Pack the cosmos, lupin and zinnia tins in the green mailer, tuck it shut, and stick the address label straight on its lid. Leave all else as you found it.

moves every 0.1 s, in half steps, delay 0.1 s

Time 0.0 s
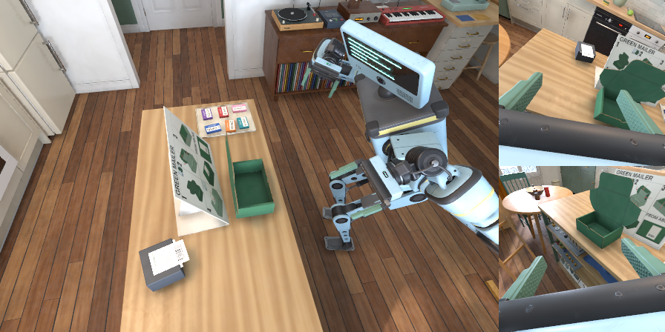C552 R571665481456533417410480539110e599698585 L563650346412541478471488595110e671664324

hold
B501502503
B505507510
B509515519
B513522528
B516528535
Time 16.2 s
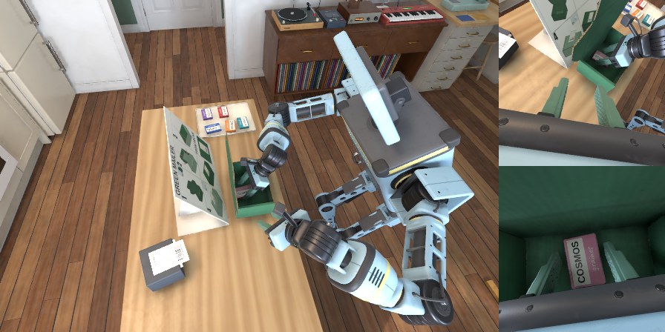C552 R497727400446583484472500596063e538702483 L516678342454567558578500562039e607675288

R521410515
R512430539
R499458566
R487482591
R481496605
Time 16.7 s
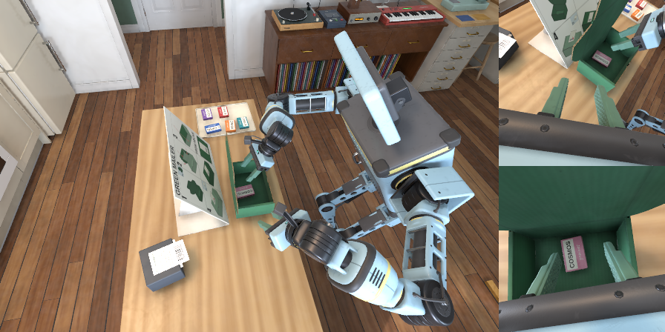C552 R500709411446583484472500596063e536693489 L517678342454567558578500562039e607675288

R478502609
R479502607
R479502607
R475502605
R467506602500500500500
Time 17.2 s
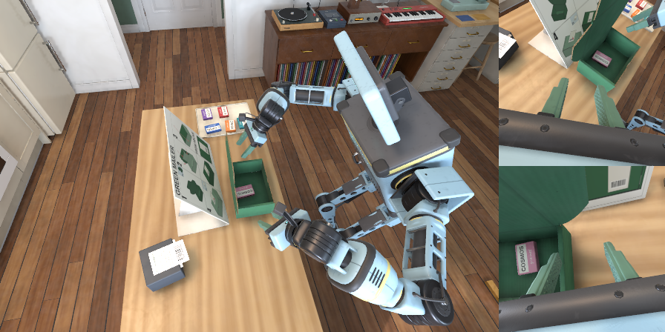C552 R494709440446583484472500596063e541695515 L517678342454567558578500562039e607675288

R461508598
R453510594500498502500
R445514591498498504500e537498560
R439516589498498506500
R438518587500496506500
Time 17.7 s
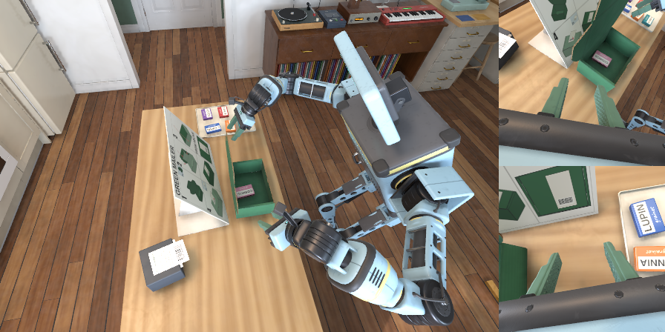C552 R482712466445581483470500596063e551696534 L517678342454567558578500562039e607675288

R434518585500496506500
R434520585498498504500
R434520587498498506500
R440516579498498506500
R463510550
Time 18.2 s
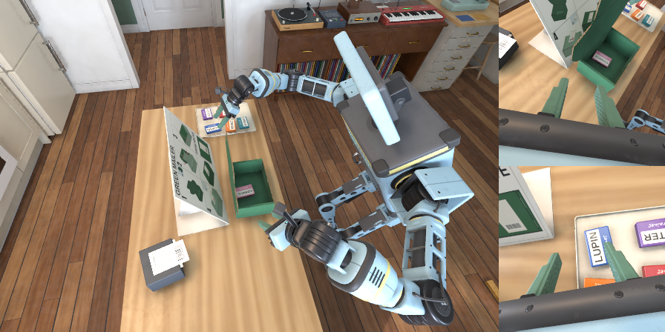C552 R464717490441578480467500595063e557697541 L516678342454567558578500562039e607675288

R487502517
R498500500
hold
hold
hold
R490518495
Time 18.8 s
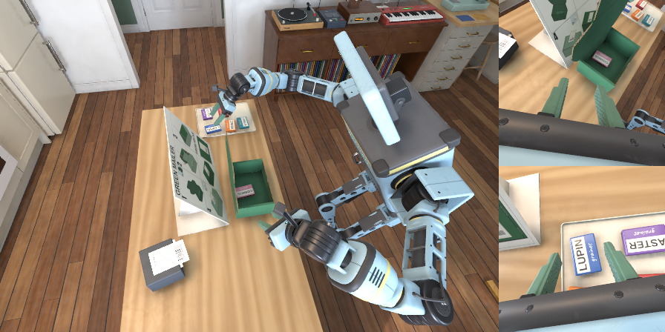C552 R461718494441578479467500594063e558697542 L517678342454567558578500562039e607675288

R480538493
R480546493500498500500
R484542495
R492538498
R498532498
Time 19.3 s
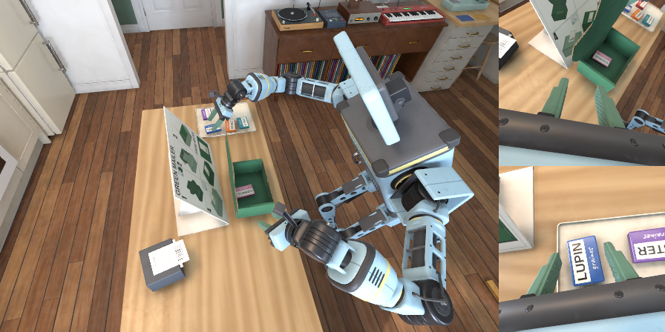C552 R457727493441578479466500594063e556700539 L516678342454567558578500562039e607675288

R500522500
R500510500
hold
hold
R500500500500500500480
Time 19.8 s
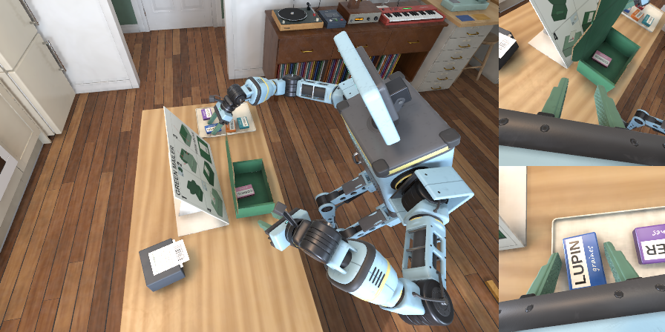C552 R457731492441578479467500594063e557702539 L517678342454567558578500562039e607675288

hold
hold
hold
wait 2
R500470500
R502440498
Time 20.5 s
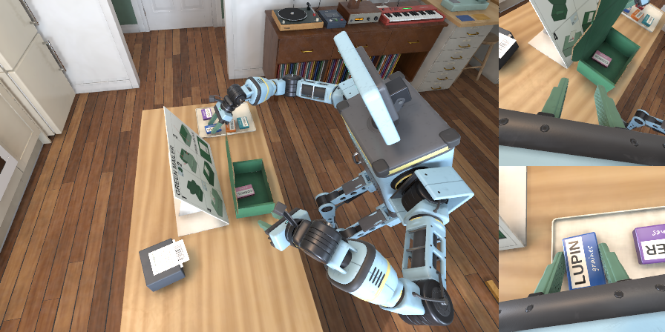C552 R457732492441578479467500594049e557702539 L517678342454567558578500562039e607675288

R515432485
R530446467500502500500e498474506
R547462448500504500500e498482504
R559474435
R568482425500502500500
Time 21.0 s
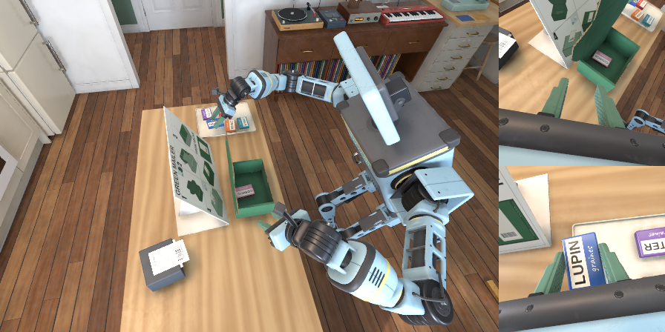C552 R463717486440578480468500595049e556697540 L516678342454567558578500562039e607676288

R568482423
R568482423500502498500
R566482423500504498500
R562482421
R558486419500502500500
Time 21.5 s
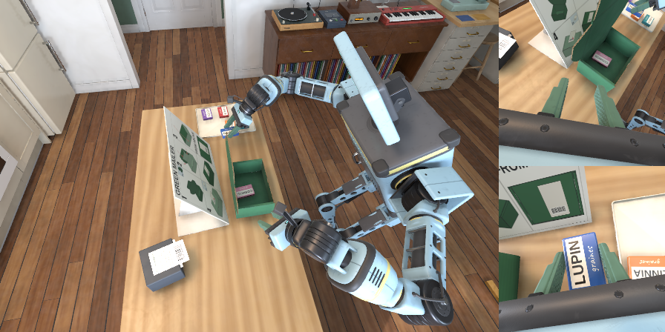C552 R481712465440578481470500596049e553697536 L516678342454567558578500562039e607676288

R550488414500502500500
R543490412
R535494406e464496428
R527498403e464490418
R521498401
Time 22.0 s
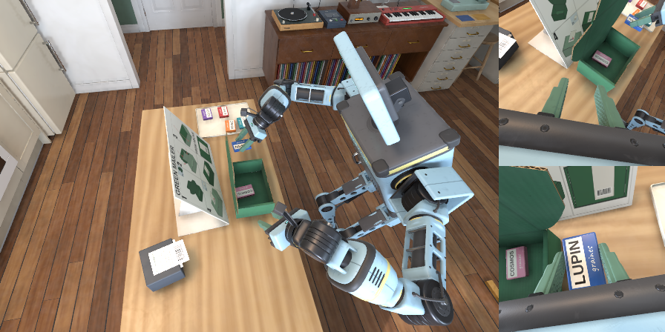C552 R494710442440578482472500596049e544697520 L516678342454567558578500562039e607675288

R521500399
R519498397
R519500399
R519498399
R519500405
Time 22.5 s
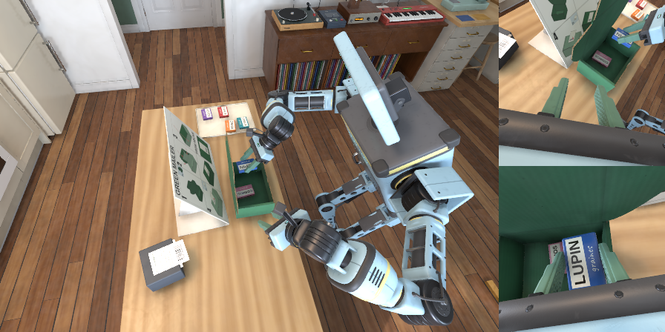C552 R499709414440578483472500596049e537695495 L516678342454567558578500562039e607676288

R511500440
R505500480
hold
hold
hold
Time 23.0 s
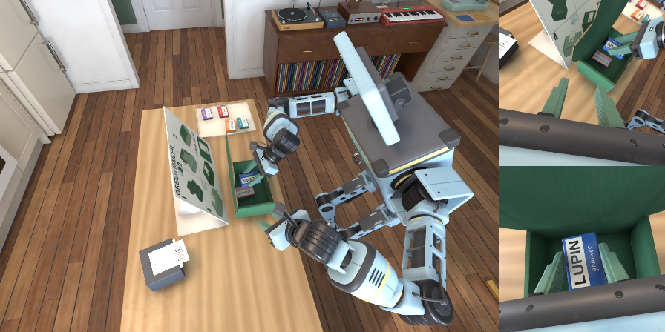C552 R502709401440578482472500596049e537694483 L516678342454567558578500562039e607676288

hold
R488526497
R478554497
R476566497
R480562497
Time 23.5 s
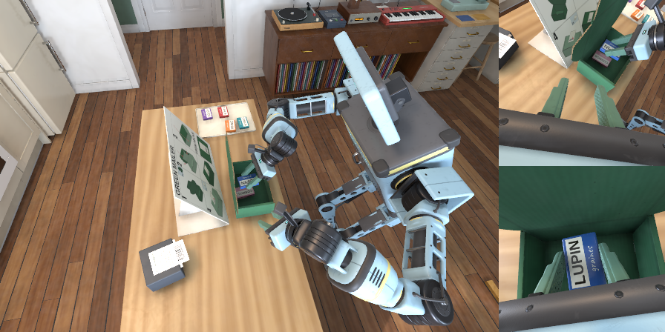C552 R499715401440578482472500596049e537697483 L517678342454567558578500562039e607676288

R488552499
R496542500
R500526500
R500512500500500500514
hold
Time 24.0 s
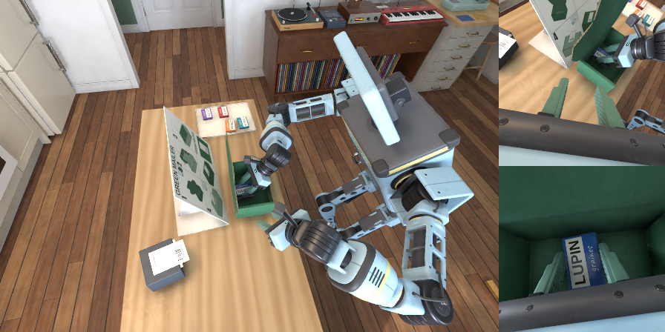C552 R496728400440578482472500596049e538703484 L516678342454567558578500562039e607676288

hold
hold
hold
hold
R504466502
R510432505
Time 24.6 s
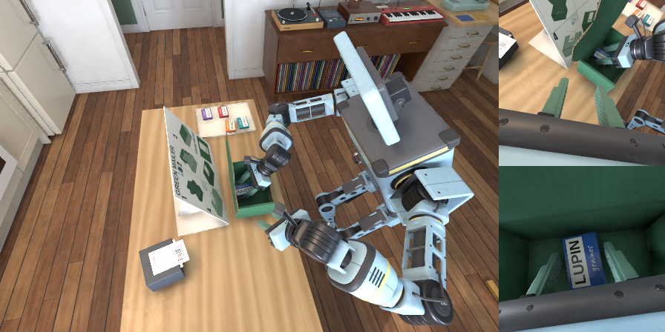C552 R496728401440578483472500596063e538704484 L516678342454567558578500562039e607676288

R517416513
R521424527500500500507
R507448558
R492476588500502500505
R483494605
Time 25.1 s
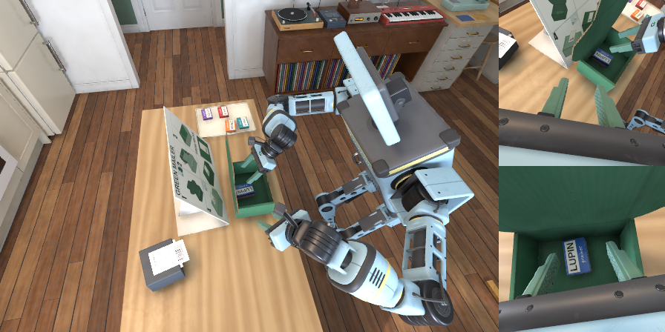C552 R499710410440578482472500596075e537695489 L517678342453567558578500562039e607676288

R480498609500500500506
R480500611
R478502611500500500505e531498604
R478504609
R478504609500502500500
